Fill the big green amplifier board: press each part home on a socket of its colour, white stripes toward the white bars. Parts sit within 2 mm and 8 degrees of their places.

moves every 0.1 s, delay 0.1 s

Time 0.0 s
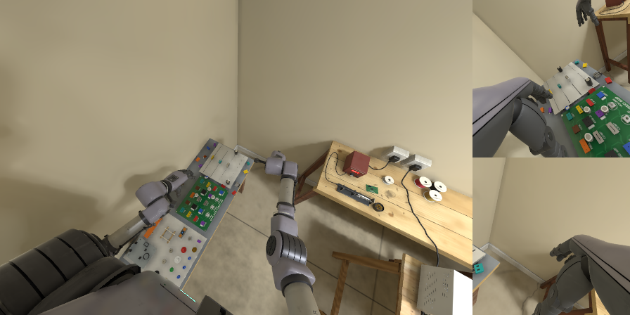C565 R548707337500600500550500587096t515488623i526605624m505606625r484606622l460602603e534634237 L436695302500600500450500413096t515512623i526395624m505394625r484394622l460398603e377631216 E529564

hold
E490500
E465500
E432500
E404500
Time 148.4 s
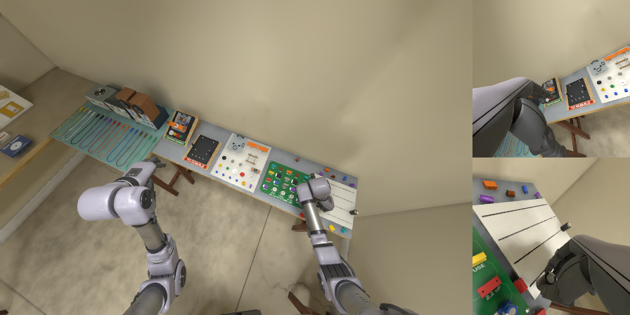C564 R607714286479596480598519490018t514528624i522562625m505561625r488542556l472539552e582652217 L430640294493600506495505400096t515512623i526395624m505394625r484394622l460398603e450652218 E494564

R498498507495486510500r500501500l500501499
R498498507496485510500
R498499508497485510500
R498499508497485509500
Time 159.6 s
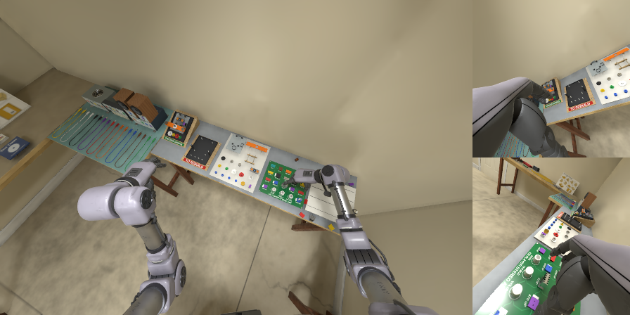C565 R583705307492599490407497537072t515488623i526605624m505544574r489540566l473538559e602643228 L433640297493600506493505400096t515512623i526395624m505394625r484394622l460398603e452652223 E494564

B535478446
B541473437
B544471431
B545470429
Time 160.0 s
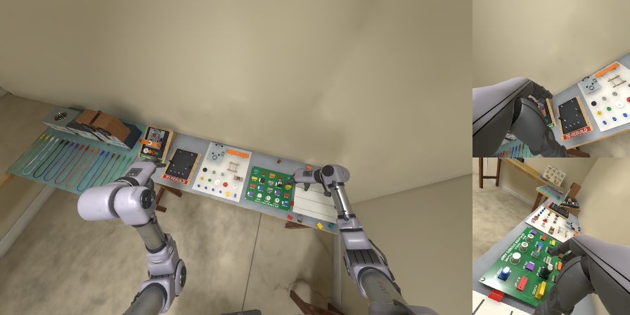C564 R585704311492599490408497540072t515488623i526605624m505544574r489540566l473538559e602643230 L434639305493600506490505401096t515512623i526395624m505394625r484394622l460398603e452652233 E494564

R499500498500500500500 B544470430
B541473435
B536477444
B530481453
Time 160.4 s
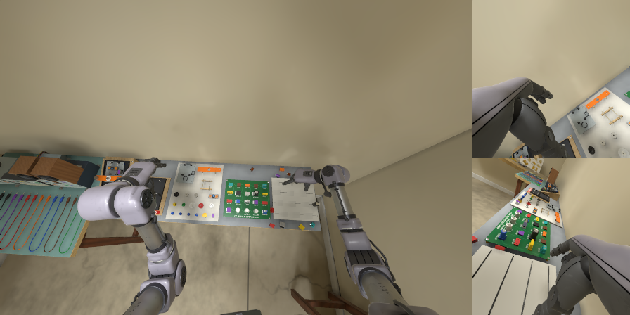C564 R580703309492599491408496540072t515488623i526605624m505544574r489540566l473538559e597642228 L429638303493600506490505401096t515512623i526395624m505394625r484394622l460398603e447651229 E494564

B522486466
R500501499 B512492480
hold
hold
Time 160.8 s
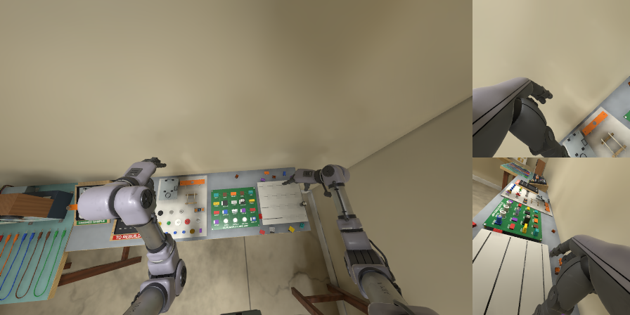C564 R575705307492599490407496535072t515488623i526605624m505544574r489540566l473538559e594644227 L424640294493600506495505400096t515512623i526395624m505394625r484394622l460398603e444653218 E494564

hold
hold
hold
hold
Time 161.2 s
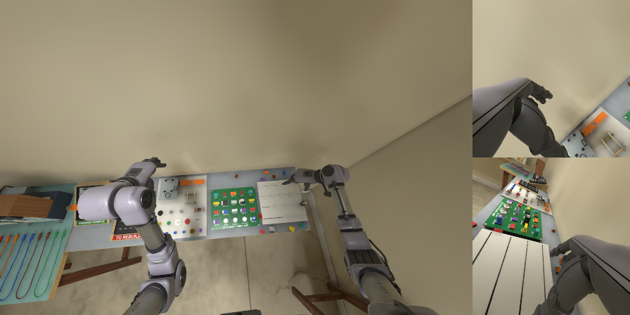C564 R574705307493599490406496535072t515488623i526605624m505544574r489540566l473538559e594644227 L423640293493600506495505400096t515512623i526395624m505394625r484394622l460398603e444653217 E494564

R498496497498499500500t500508502i500497501
R496492493497499500500t500511501i499494501
R492493486495498500500t500513501i499491501
R488496477493497501500t500511500i499490500
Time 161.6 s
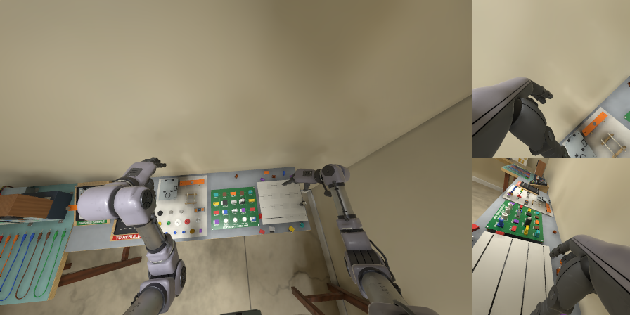C564 R572703304493599487406498534060t515497624i525600626m505544574r489540566l473538559e594644226 L423640293493600506495505400096t515512623i526395624m505394625r484394622l460398603e444653217 E494564

R482498470492497501500t500511500i499490500
R479499464492497500500t500511500i499490500
R477500459492497501500t500511500i499490500
R475502456491497501500t500511500i499490500
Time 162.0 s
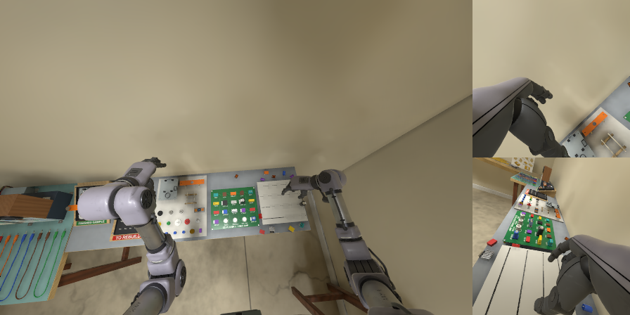C564 R564702289493597475404501529040t515511624i524587626m505544574r489540566l473538559e592646216 L423640293493600506495505400096t515512623i526395624m505394625r484394622l460398603e444653217 E494564

R475504456490497501500t500508500i499490500
R475506457490496501500t500501500i500495500
R476511458491496501500t499500500i500495500
R478515463491497501500t500501500i500496500
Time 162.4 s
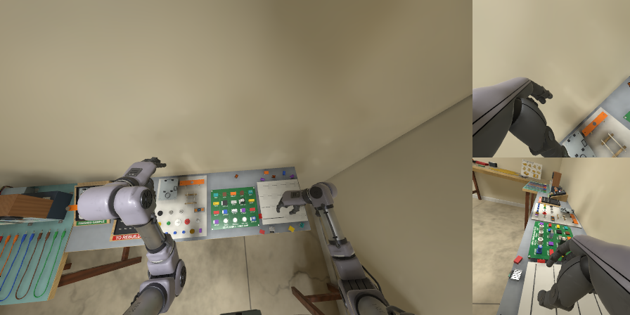C564 R553704269494592462403504524027t515518624i523576626m505544574r489540566l473538559e583650204 L423640293493600506495505400096t515512623i526395624m505394625r484394622l460398603e444653217 E494564

R483520471492497500500t500509499i499489498m500500499r500500499
R488525480494498500500t500501500i500498500m500499500r500499500
R493529489496498500500t500499500
R498530495497499500500t500497500r500500501
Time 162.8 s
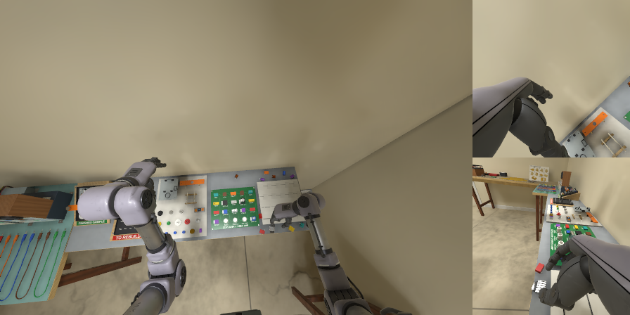C564 R547712258495588453402505520018t515523624i522569625m505544574r489540565l473538559e575652200 L423640293493600506495505400096t515512623i526395624m505394625r484394622l460398603e444653217 E494564

R499525498
R500518500i500501500m500501500
R500510501
hold
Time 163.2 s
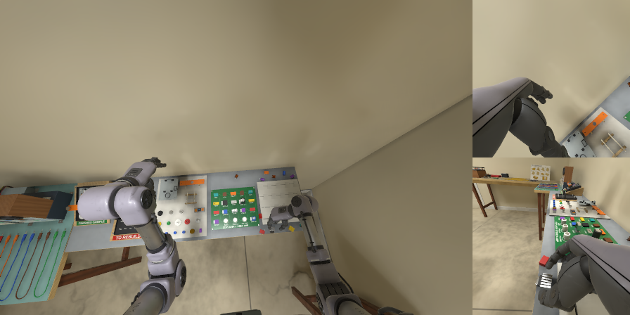C564 R546723256495586450402506519023t515520624i523572626m505543574r489540566l473538559e571653204 L423640293493600506495505400096t515512623i526395624m505394625r484394622l460398603e444653217 E494564

R500500500
hold
hold
R496501501
R493502502
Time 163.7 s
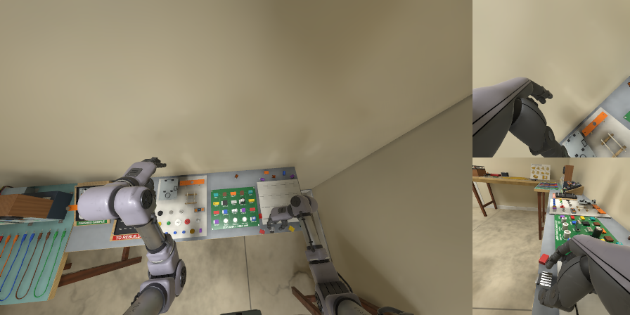C564 R546724256496587450402506519023t515520624i523573626m505544574r489540566l473538559e570653204 L423640293493600506495505400096t515512623i526395624m505394625r484394622l460398603e444653217 E494564

R494508502
R497513501
R499514500
R500511500
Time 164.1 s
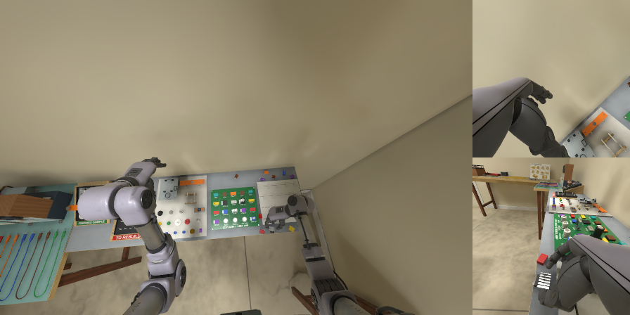C564 R544728257496587450402506519023t515520624i523573626m505544574r489540566l473538559e567654206 L423640293493600506495505400096t515512623i526395624m505394625r484394622l460398603e444653217 E494564

R500506500
hold
hold
hold
hold
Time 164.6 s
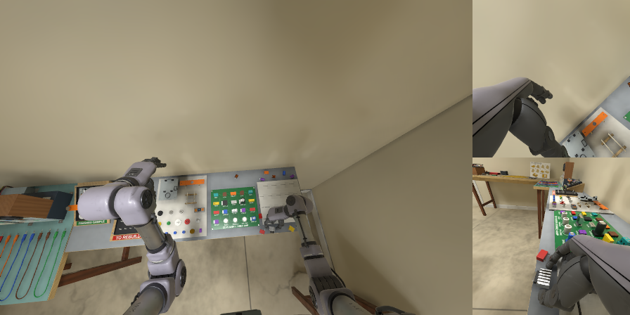C564 R544730257496587450402506519023t515521625i523573626m505544574r489540566l473538559e567654207 L423640293493600506495505400096t515512623i526395624m505394625r484394622l460398603e444653217 E494564

hold
hold
Rt500501501
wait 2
R500501499
Rt500505500i500496500
Rt500507500i500494500
Rt500507499
Rt499508499i499494500
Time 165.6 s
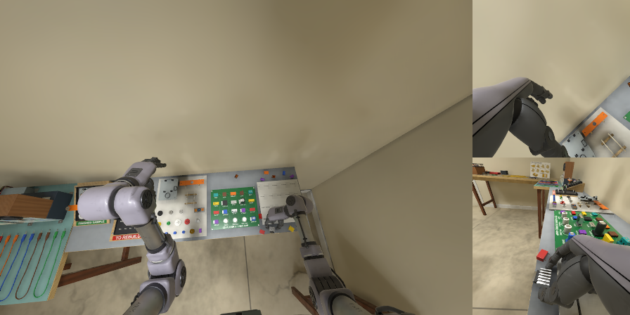C564 R544730257496587450402506519017t516524625i522568626m505544574r489540566l473538559e567654207 L423640293493600506495505400096t515512623i526395624m505394625r484394622l460398603e444653217 E494564

Rt499507499i499494500
Rt499501500i500498500
Rt500507498i500494498m500500499r500500499
Rt500512497i499489496m500500497r500500497l500500498
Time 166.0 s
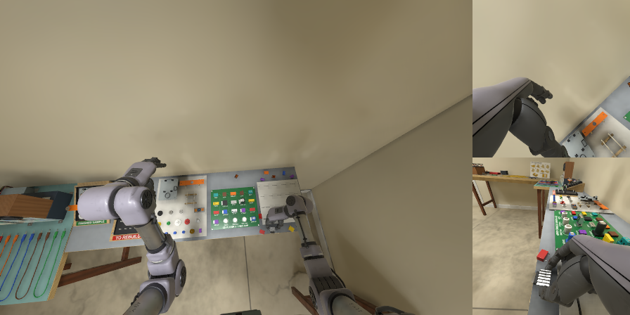C564 R544730257496587450402506519014t516525625i522565626m505544574r489540566l473538559e567654207 L423640293493600506495505400096t515512623i526395624m505394625r484394622l460398603e444653217 E494564

Rt501517495i499486495
Rm500500497r500500497l500500497
R499497500m500500497r500500497
R500490500m500500497r500500497l500500498
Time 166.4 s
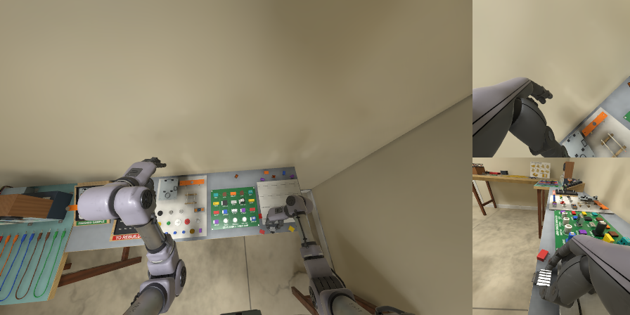C564 R544730257496587450402506519012t514527624i522564625m505544570r489540562l473538556e567654207 L423640293493600506495505400096t515512623i526395624m505394625r484394622l460398603e444653217 E494564

R500483500502500500500t502513497i499488496m500500497r500500497l500500498
R500478501506499500500t502508499i499492498m500500497r500500497l500500498
R499479503511499501500t503507499i500494498m500500497r500501497l500501498
R499484506514499501500t503508498i499493498m500500497
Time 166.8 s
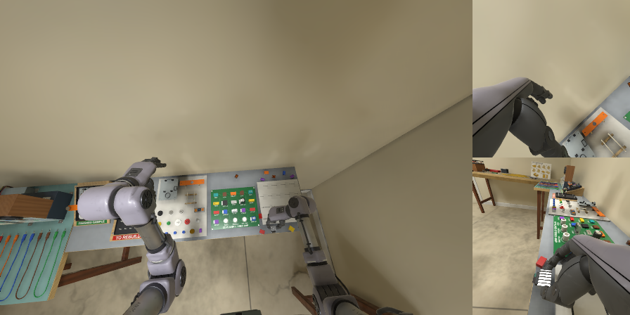C564 R544722258496590456402505519013t514527624i522564626m505544567r489540559l473538554e568653202 L423640293493600506495505400096t515512623i526395624m505394625r484394622l460398603e444653217 E494564

R498487509517499500500t502508498i499493498r500501499l500501499
R497490512518499500500r500501500l500501499
R497494513518499500500
R497495514518499500500
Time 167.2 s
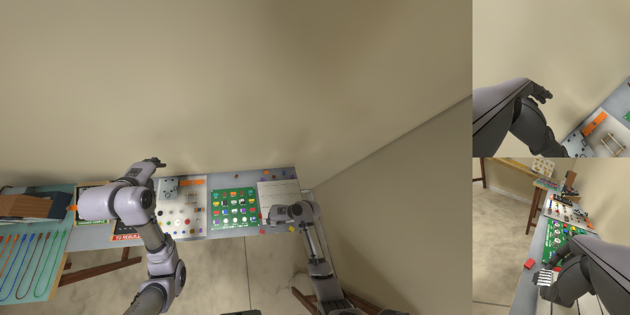C564 R543717264496599484402499517013t515527624i522565625m505544564r488542557l472539552e570652193 L423640293493600506495505400096t515512623i526395624m505394625r484394622l460398603e444653217 E494564

R496496514518499501500m500500501
R496498516518499501500
R497499516518499500500
R497499516519499500500
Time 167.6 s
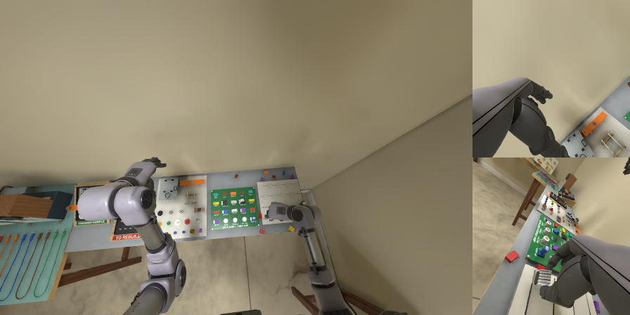C564 R541716271495600508401494515013t515527624i522565625m505544565r488542558l472539552e569651189 L423640293493600506495505400096t515512623i526395624m505394625r484394622l460398603e444653217 E494564

R496499516518499500500
R496500516518499500500
R496501517519498500500
R497501516518498500500t502508498i499492498
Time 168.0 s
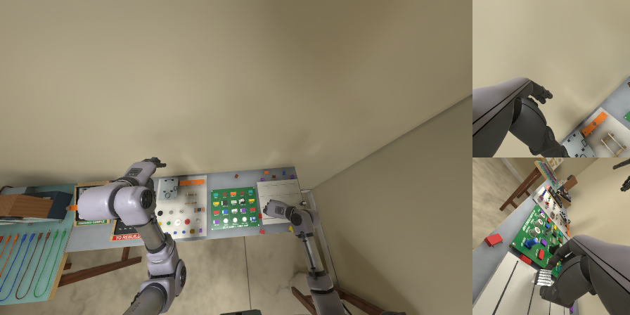C564 R540715279495593535401490511013t515527624i522565625m505544565r488542558l472539552e568650185 L423640293493600506495505400096t515512623i526395624m505394625r484394622l460398603e444653217 E494564

R496501516518499500500i499493498
R496502516518499501500t502507499
R497503515518499501500
R498503515518499500500
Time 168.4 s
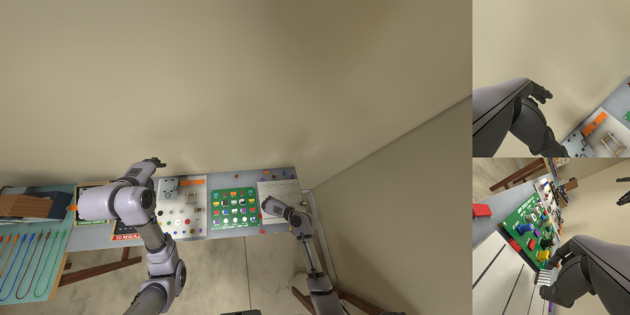C564 R538716287493581559401487506013t516527624i522565626m505544565r488542558l472539552e567650184 L423640293493600506495505400096t515512623i526395624m505394625r484394622l460398603e444653217 E494564

R497503513518499500500t502509498i499492498
R497504512518498500500t501508498i499493498
R498506510517498500500
R499507507516499500500
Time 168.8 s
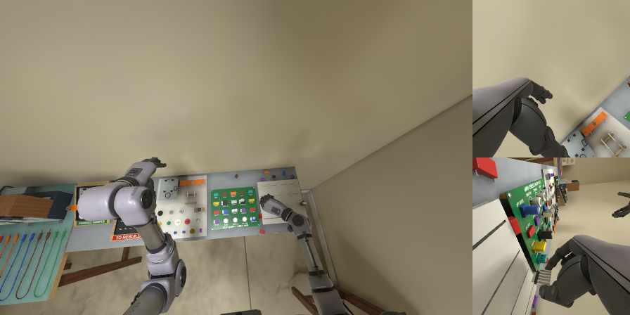C564 R536717294491559580401486500013t516527624i522565626m505544565r488542558l472539552e570650187 L423640293493600506495505400096t515512623i526395624m505394625r484394622l460398603e444653217 E494564

R500508504512499500500
R500511501506499500500
R500509501
R500504500
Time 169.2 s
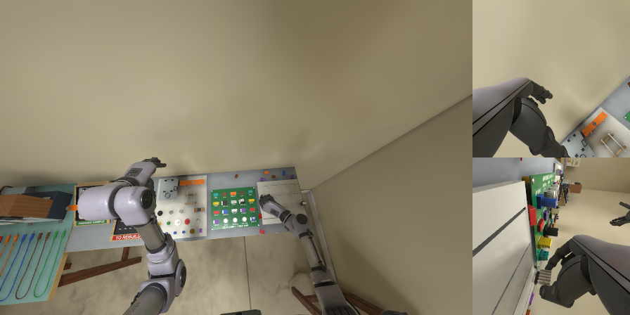C564 R536721296491550586401486497013t515527624i522565626m505544565r488542558l472539552e572651190 L423640293493600506495505400096t515512623i526395624m505394625r484394622l460398603e444653217 E494564

hold
hold
hold
R500502500500501502500
R500503500500502504500
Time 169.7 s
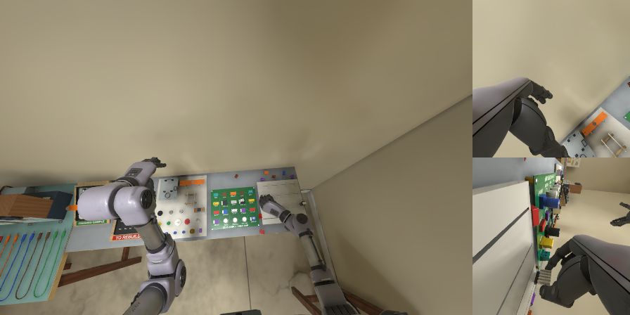C564 R536721295490550586401486497013t515527624i522565626m505544565r488542558l472539552e572651190 L423640293493600506495505400096t515512623i526395624m505394625r484394622l460398603e444653217 E494564

R500503500
R500503500
R500504500
R500505500
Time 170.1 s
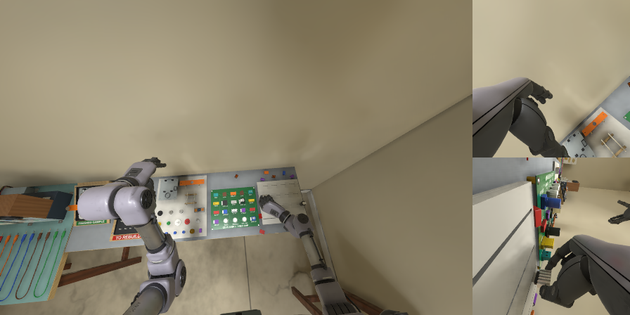C564 R536722295490549586402482499013t515527624i522565626m505544565r488542558l472539552e572651192 L423640293493600506495505400096t515512623i526395624m505394625r484394622l460398603e444653217 E494564

hold
hold
hold
Rt501504499i499496499
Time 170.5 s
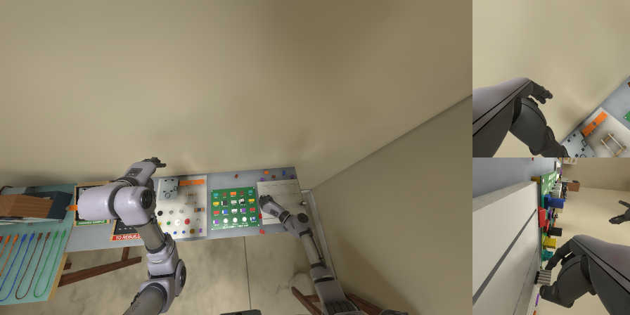C564 R537724295490549586402483499013t515527624i522565626m505544565r488542558l472539552e572651192 L423640293493600506495505400096t515512623i526395624m505394625r484394622l460398603e444653217 E494564

Rt499500500i500499500
Rt500499500i500501500
hold
Rt500499500i500501500
Rt500499500i500501500
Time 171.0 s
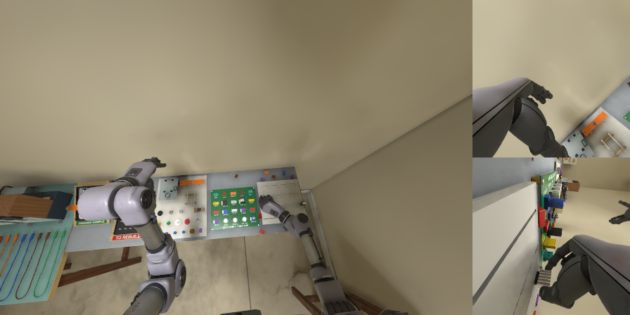C564 R536724295490549586402483499016t515525625i522567626m505544565r488542558l472539552e572651192 L423640293493600506495505400096t515512623i526395624m505394625r484394622l460398603e444653217 E494564

Rt500495500i500505500
Ri500506500m500499504r500499504l500499503
Rm500500506r500499505l500499505
Rm500500506r500499506
Rm500500505r500499504l500499504
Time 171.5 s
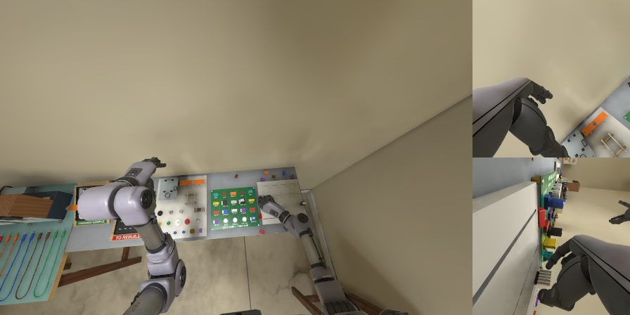C564 R536724295490549586402483499023t515520625i523572626m505543570r489541562l473538556e572651192 L423640293493600506495505400096t515512623i526395624m505394625r484394622l460398603e444653217 E494564

Rr500499503
R500496500499501500500r500500502
R500490501l500500501
R501488505497500500500
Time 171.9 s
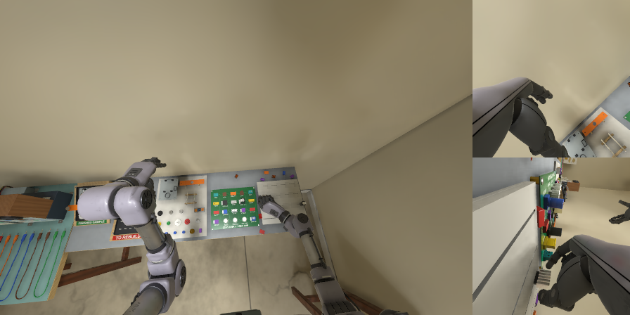C564 R536723295491550586402482499023t515520625i523573626m505543574r489540565l473538559e572651192 L423640293493600506495505400096t515512623i526395624m505394625r484394622l460398603e444653217 E494564

R502490512492500499500
R503492522489501499500
R504493532487501499500
R506495540484501499500
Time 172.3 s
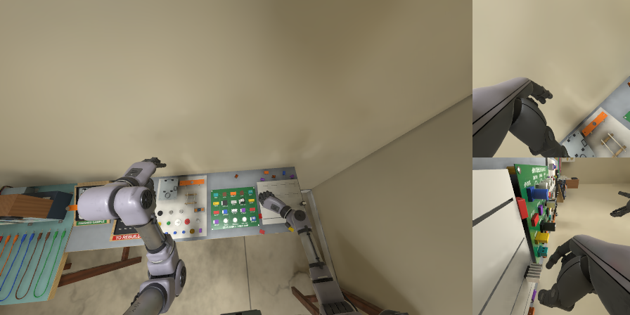C564 R537719302491561579401484502023t515520625i523573626m505543574r489540566l473538559e569653197 L423640293493600506495505400096t515512623i526395624m505394625r484394622l460398603e444653217 E494564

R507497547482502498500
R507499548482502498500
R506500546483501498500
R506502540484501498500
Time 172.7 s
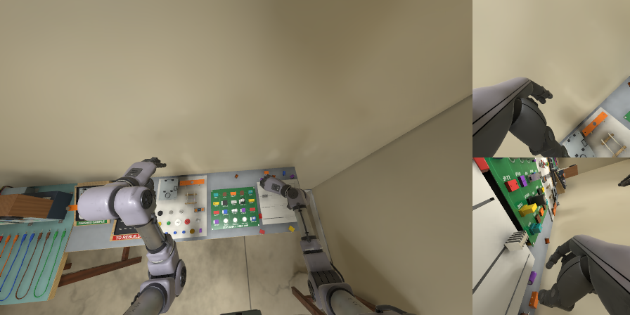C564 R540718322494579561401487507023t515520625i523573626m505543574r489540566l473538559e565653221 L423640293493600506495506400096t515512623i526395624m505394625r484394622l460398603e444653217 E494564

R505503533485501499500
R503507522489501499500
R501510511493501499500
R500509504496500499500
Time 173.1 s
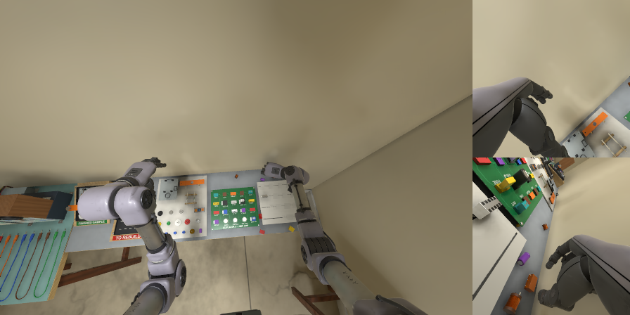C564 R542721333496589546401491510023t515520625i523573626m505543574r489540566l473538559e563650236 L423640293493600506495506400096t515512623i526395624m505394625r484394622l460398603e444653217 E494564

R500504501498500500500
R500501500
hold
hold
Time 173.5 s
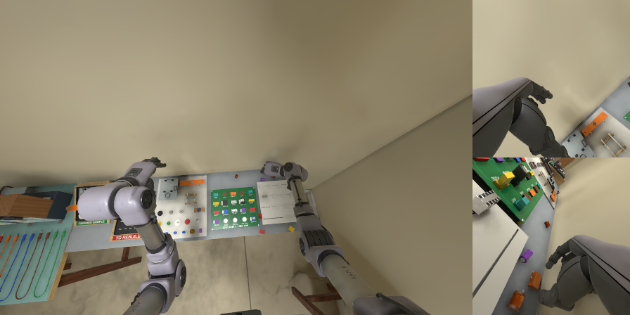C564 R542723334497591542401491511023t515520625i523573626m505543574r489540566l473538559e562649240 L423640293493600506495505400096t515512623i526395624m505394625r484394622l460398603e444653217 E494564

R500507500
R500514500500500499500
R500515500
R500512500
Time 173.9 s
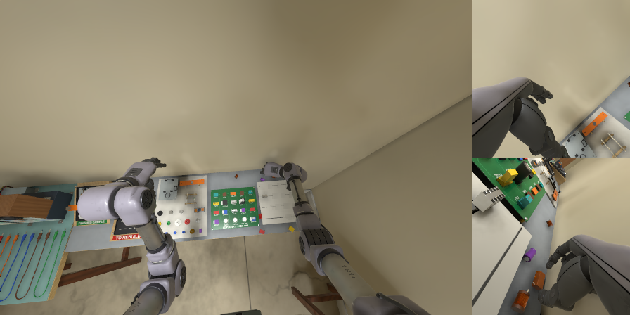C564 R542726334497591542401492511023t515520625i523573626m505543574r489540566l473538559e562648242 L423640293493600506495505400096t515512623i526395624m505394625r484394622l460398603e444653217 E494564

R501507499
R500502500
hold
hold
Rt501504500i500496500
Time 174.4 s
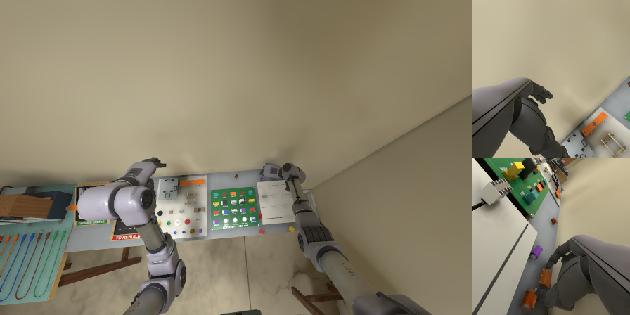C564 R542729334498591542401492511023t515520624i523573626m505543574r489540566l473538559e561648244 L423640293493600506495505400096t515512623i526395624m505394625r484394622l460398603e444653217 E494564

Rt500505500i499494500
hold
Rt501505500i500494500
Rt501505500i500494500
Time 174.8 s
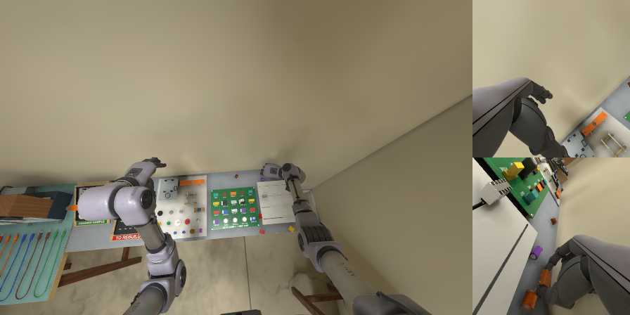C564 R542729334498591542401492511016t514524624i522568626m505543574r489540566l473538559e561648244 L423640293493600506495505400096t515512623i526395624m505394625r484394622l460398603e444653217 E494564

Ri499493500
Rt501501500i500496499
Rt501506498i500492497m500500499r500500499l500500499
Rt501511497i499489496m500500497r500500497l500500497
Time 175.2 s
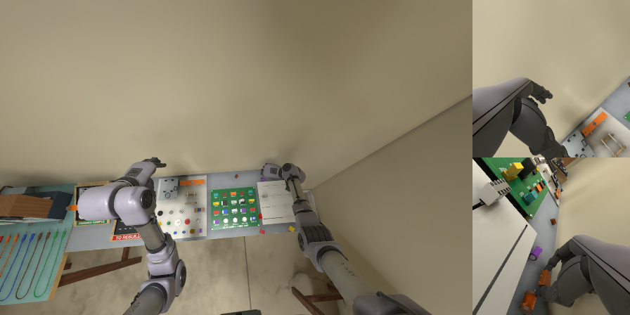C564 R542729334497591542401492511014t515526625i522565626m505543574r489540566l473538559e561648244 L423640293493600506495505400096t515512623i526395624m505394625r484394622l460398603e444653217 E494564

Rt501512497i499488496
R501497500m500500497r500500497l500500498
R501491500m500500497r500500497l500500498
R501485498t502508499i499492498m500500497l500500498
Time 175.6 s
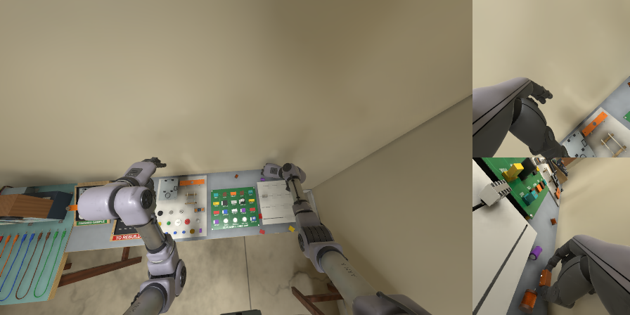C564 R542727334498591542401492511012t514527624i522564626m505543570r489540562l473538556e562648243 L423640293493600506495505400096t515512623i526395624m505394625r484394622l460398603e444653217 E494564

R503484494500499500500t502505499i499495499m500500497r500500497l500500498
R506487486m500500497r500501498l500501498
R510490478501499500500m500501498
R514494469i499493498
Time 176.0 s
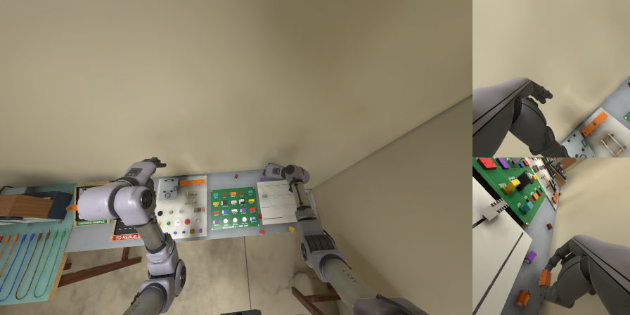C564 R545721328497590543401492510013t514527624i522565626m505544566r488541559l473538553e565651233 L423640293493600506495505400096t515512623i526395624m505394625r484394622l460398603e443653217 E494564

R518496462500499500500t501507499i499492498
R520497458t501508498i499491497m500500499r500501499l500501499
R521499456500499501500t502510498i499490497m500500498r500501498
R522500453500498501500t502511498i499490497r500501498l500501498
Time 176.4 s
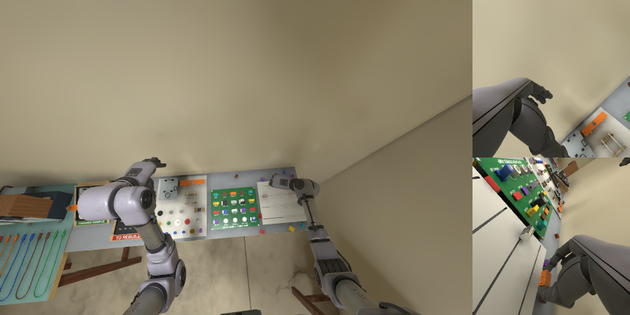C564 R552720313497590543401492509013t514526624i522564626m505544565r488542558l472539553e573652219 L423640293493600506495505400096t515512623i526395624m505394625r484394622l460398603e443653217 E494564

R522500453500498500500t502512497i499489497m500501498r500501498
R520501456
R520502458500499500500
R518502462t502509498i499490497
